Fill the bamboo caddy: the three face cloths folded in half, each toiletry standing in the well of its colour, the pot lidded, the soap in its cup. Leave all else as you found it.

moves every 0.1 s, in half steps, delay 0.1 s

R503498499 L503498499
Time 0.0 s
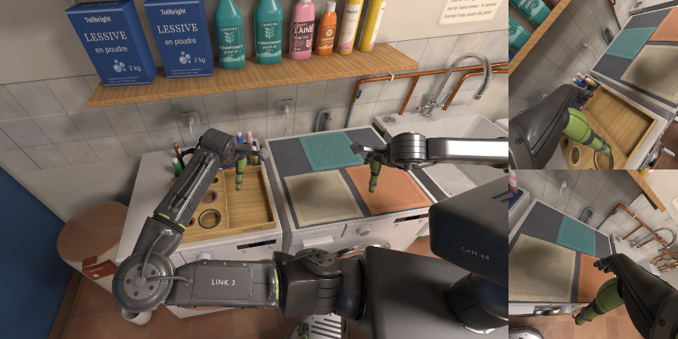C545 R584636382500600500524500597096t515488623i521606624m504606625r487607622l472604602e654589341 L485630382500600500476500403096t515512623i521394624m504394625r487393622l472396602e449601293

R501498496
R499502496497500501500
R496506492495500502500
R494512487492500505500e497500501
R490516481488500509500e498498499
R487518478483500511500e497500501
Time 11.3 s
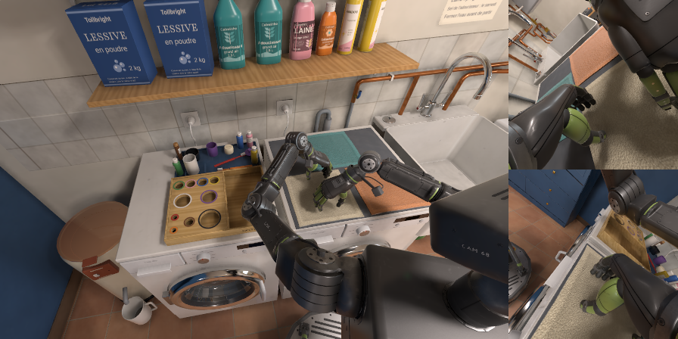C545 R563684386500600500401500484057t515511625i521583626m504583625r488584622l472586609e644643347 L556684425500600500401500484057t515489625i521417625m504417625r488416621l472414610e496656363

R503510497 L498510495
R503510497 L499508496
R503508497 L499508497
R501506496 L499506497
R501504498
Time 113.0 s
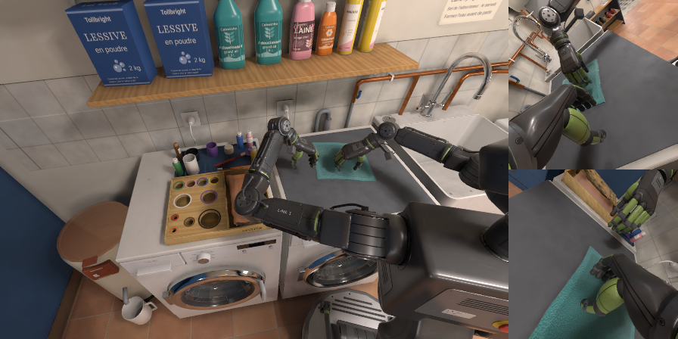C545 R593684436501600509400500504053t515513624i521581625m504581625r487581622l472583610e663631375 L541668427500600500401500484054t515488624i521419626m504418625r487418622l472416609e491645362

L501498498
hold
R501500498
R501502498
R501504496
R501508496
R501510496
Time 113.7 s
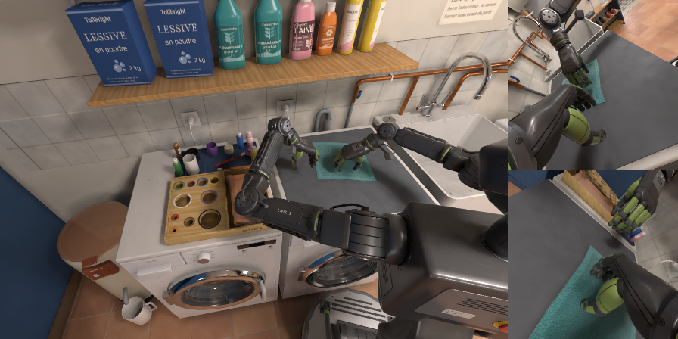C545 R592685436501600509400500504053t515513624i521581625m504581625r487581622l472583610e663632375 L541668427500600500401500484054t515488624i521419626m504418625r487418622l472416609e491645362

R501508496
R503508497
R503508497
R503508497
R501506498
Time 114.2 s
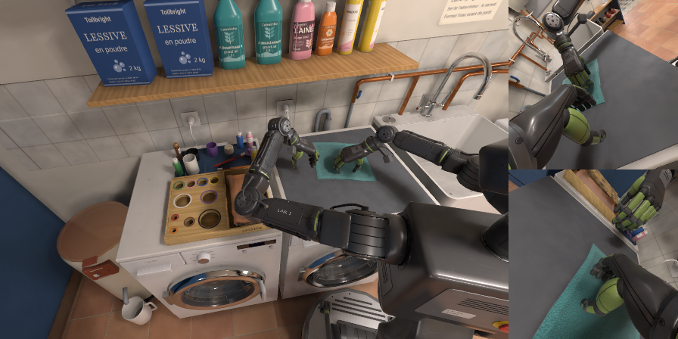C545 R593688436501600509400500504053t515513624i521581625m504581625r487581622l472583610e662633375 L541668427500600500401500484054t515488624i521419626m504418625r487418622l472416609e491645362

R501504498
hold
Rm500501500
hold
Ri499501501
Rt500501500i499500501m500500501r500499500l500499500
hold
Rt500504500i500498500m500499500r500494500l500494500
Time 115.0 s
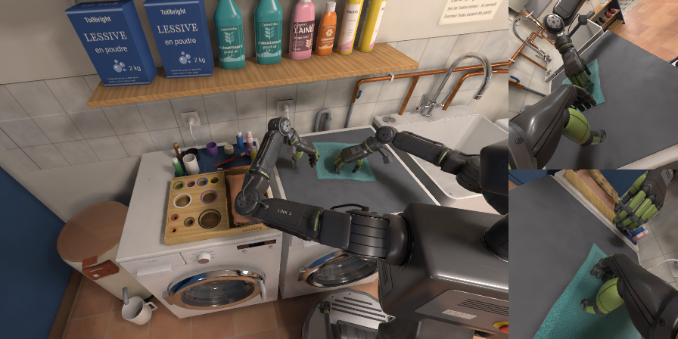C545 R592688436500600509400500503053t515513624i521580626m504581626r487581622l472583610e662634375 L541668426500600500401500484054t515488624i521419626m504418625r487418622l472416609e491645362

R503504497t500509499i500496499m500498499r500494500
Rt501514499i500493499m500497499
Rt501516498i500491499m500496499l500498500
Rt501514498i500491499m500496499r500498500l500498500
Rt501509499m500496500r500496500l500496500
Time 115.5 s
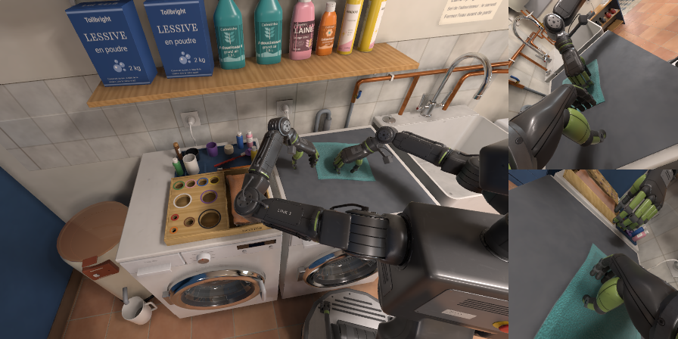C545 R592688436500600509400500503036t515525623i521576625m504577624r487575622l472577610e662634375 L541668427500600500401500484054t515488624i521419626m504418625r487418622l472416609e491645362

Rt500504499m500497500l500496500
Rt500499501i500495500r500499500l500499500
Rt500494501i500498500m500500501r500502500l500502500
Rt500491502i500499501r500504500l500504500
Ri500499500r500502500l500502500
Rt500492501i500498500m500499500
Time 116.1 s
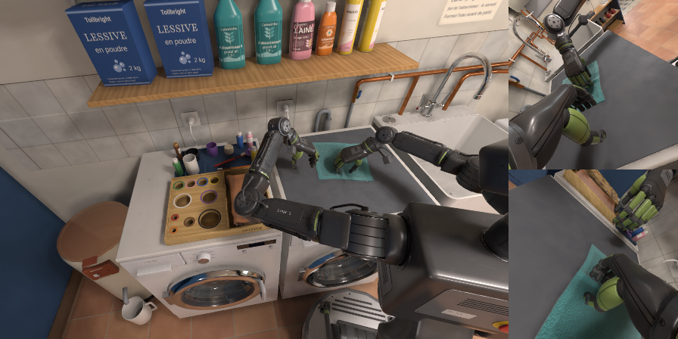C545 R592688436500600509400500503035t515525624i521575625m504574625r487574622l472576610e662634375 L541668427500600500401500484054t515488624i521419626m504418625r487418622l472416609e491645362

Rt500493501
Rt500492501
hold
Rt500492500
Rt500492500i501498500
Rt500497500i501499500r500496500l500496500
Rt500506500i500497500m500499500r500494500l500495500
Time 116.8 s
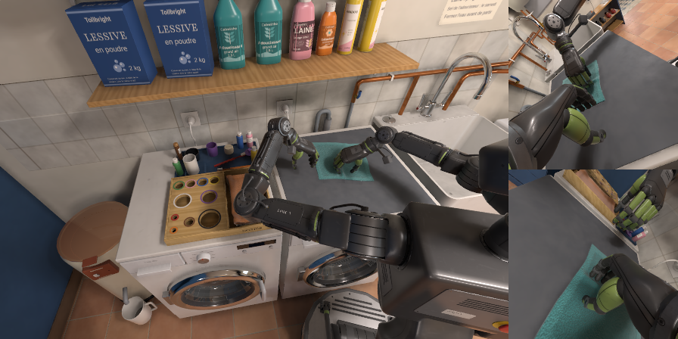C545 R592688436500600509400500504040t515519624i521575625m504574625r487574622l472576610e662634375 L541668427500600500401500484054t515488624i521419626m504418625r487418622l472416609e491645362

Rt501513498i500494499m500497499
Rt501519496i500490498m500495499
Rt502520495i500488498m500494499l501499500
Rr500499500l501498500
Rt500506499i500492499m500496500r500497500l500496500
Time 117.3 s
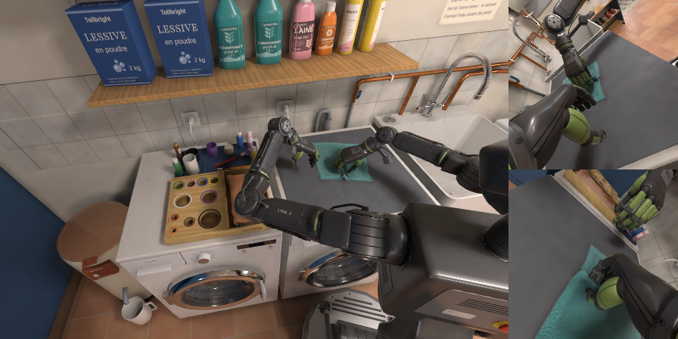C545 R592689436500600509400500504014t517539620i521569624m504568624r488568622l473571610e662634375 L541668427500600500401500484054t515488624i521419626m504418625r487418622l472416609e491645362

R505502498t500500501i500495499r500496500l500496500
Rt499497502r500496500l500496500
Rt499496502i500496500r500497500l500497500
Rt500498501i500496500m500498500
Ri500495500r500498500l500498500
Rt500503500i500494499m500497500r500498500
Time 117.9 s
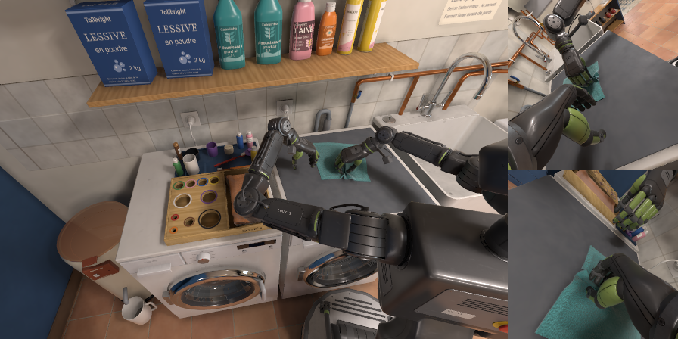C545 R592688436500600509400500503013t516538622i521567625m504565625r488563622l472565610e662634375 L541668426500600500401500484054t515488624i521419626m504418625r487418622l472416609e491645362

Rt500505498i500492498m500497499l500498500
Rt500508498i499491498m500496499r500498500
Rt501510497i499489498m500495499l500498500
Rt501511496i499489497
Rt502514494i500486496m500494498r500498500l500498500
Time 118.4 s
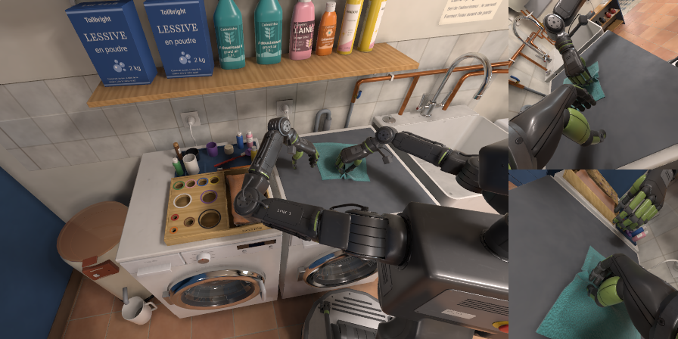C545 R592688436500600509400500503004t516544621i521564625m504562625r488561622l472562610e662634375 L541668426500600500401500484054t515488624i521419626m504418625r487418622l472416609e491645362

Rt502514494m500494498r500497500l500498500
Ri500486496
Rt502517492i499484495m501492498l500498500
Rt503520490i499482494m501492497r500499500
Rt503521489i499481493m500491497r500498500l500498500
Rt503522488i499480493m500490496
Rt503523488r500498499l500498500
Ri499479492m501490496
Rm501489496r500498500
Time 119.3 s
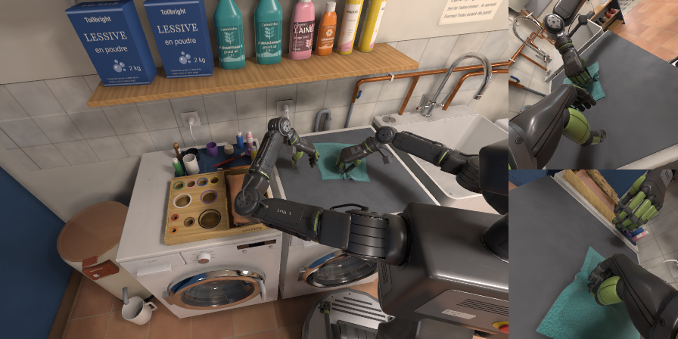C545 R592688436500600509400500503000t516546621i520563626m504560625r487556622l472557610e662634375 L541668426500600500401500484054t515488624i521419626m504418625r487418622l472416609e491645362

Rt503523487i499478492l501499500
Rr500498500
Rt503524487m500489495l500499500
Rm500489495
Ri501478491r500499500l500499500
Rm501488495
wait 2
R506500494i498478491r500499500
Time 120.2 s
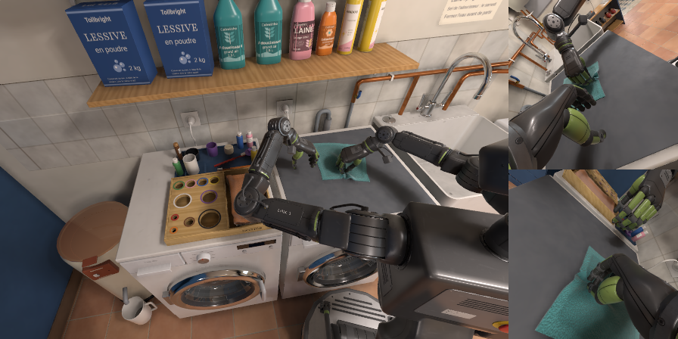C545 R592688436500600509400500504000t517546621i522562626m505559626r487554622l472556610e662634375 L541668427500600500401500484054t515488624i521419626m504418625r487418622l472416609e491645362

R507496492
R505492491l500499500e501490503
R503486492t503525486e502486501
R503482492500498500500
R502482494
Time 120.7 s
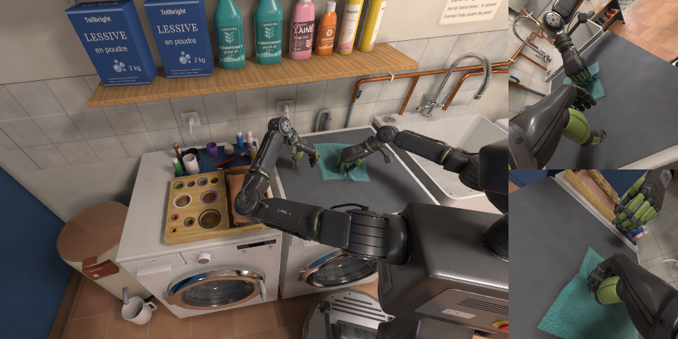C545 R593686435501600509400500503000t517546621i521562626m505559626r487553622l472555610e664631375 L541668427500600500401500484054t515488624i521419626m504418625r487418622l472416609e491645362

R500482494
R501484492
R503486492497500501500i499477491
R504488495
hold
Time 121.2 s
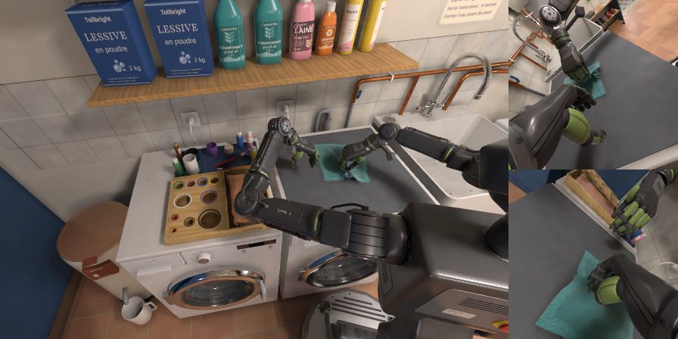C545 R593683434500600508400500503000t516546621i520562626m505559626r487553622l472555610e665630375 L541668427500600500401500484054t515488624i521419626m504418625r487418622l472416609e491645362

hold
hold
R503496492500498500500m500489495 L504496499
R504496489 L510496502
R507496486500498500500r500499500 L515498505
R509498482500498500500 L519498507
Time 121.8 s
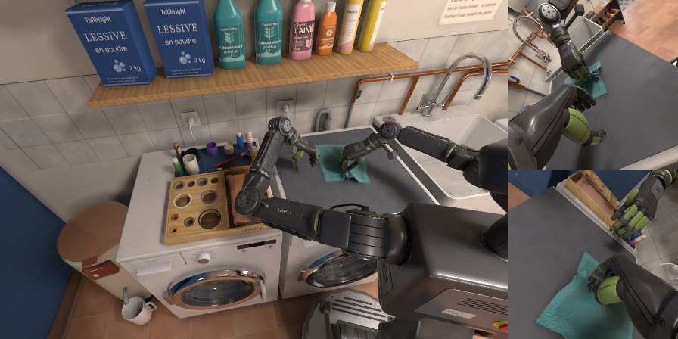C545 R593682433500600507400500502000t516546621i518562626m504558626r487553622l472555610e666630375 L542668427500600500401500484054t515488624i521419626m504418625r487418622l472416609e492646363

R510498478500496500500 L522496510
R511498474498496499500 L526496511
R509498474497496501500 L528496510
R509496474497496501500 L526498509
R510496472497496501500 L527498508
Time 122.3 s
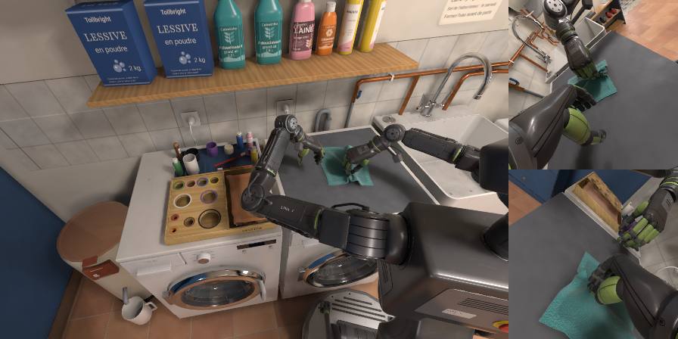C545 R596682427500600506400500498000t516546621i518562626m504558626r487553622l472555610e673630374 L549668431500600500401500484054t515488624i521419626m504418625r487418622l472416609e497648369

R510498472498496499500 L528496506
R509498474498496499500e516494497 L530496506
R509498474498496499500 L528498504
R509496474497494501500 L528498504
R509498474 L528498504
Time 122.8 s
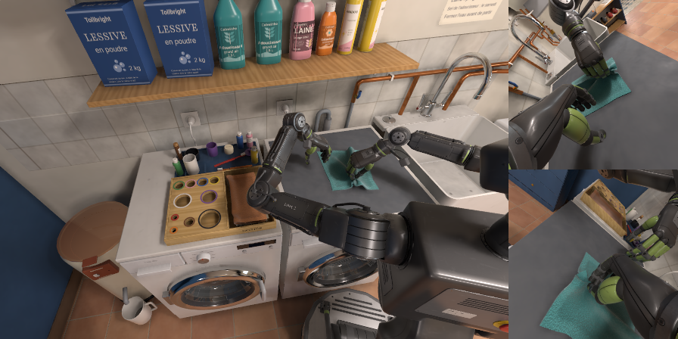C545 R598682420500600504400500494000t516546621i518562626m504558626r487552622l472555610e679630373 L556668433500600500401500484054t515488624i521419626m504418625r487418622l472416609e502650373

R508498473498496499500 L529498502
R508498473496496499500 L529496502
R508498473498496499500 L528496504
R508498471498496499500 L530500505
R510498472 L531500503
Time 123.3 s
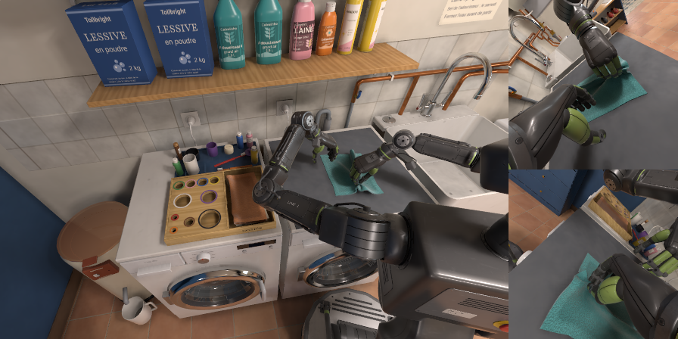C545 R600682413500600503401500490000t516546621i518562626m504558626r487552622l472555610e684630372 L564668435500600500401500484054t515488624i521419626m504418625r487418622l472416609e506651377

R508498473497496501500 L529498502502500501500
R508498473 L529498502
R508500473500496500500e511494498 L529498502
R508500473498496499500 L529498502
R507498475498496499500 L529500502
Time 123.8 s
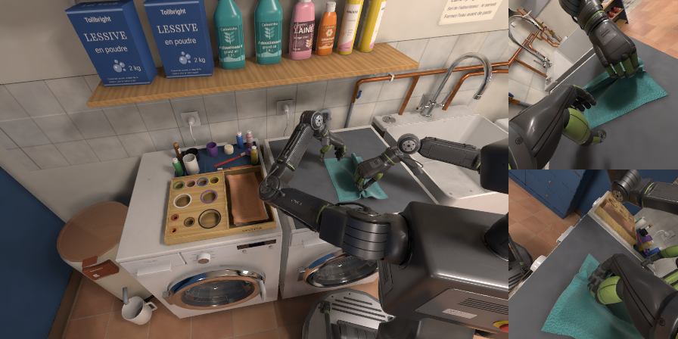C545 R602683406500600501401500486000t516546621i518562626m504558626r487552622l472555610e688629371 L571669436500600500401500484054t515488624i521419626m504418625r487418622l472416609e511653380

R506500477 L526500503
R506500479499498502500 L523498502
R504498482 L517498500
R502498488498498499500 L511498500
hold
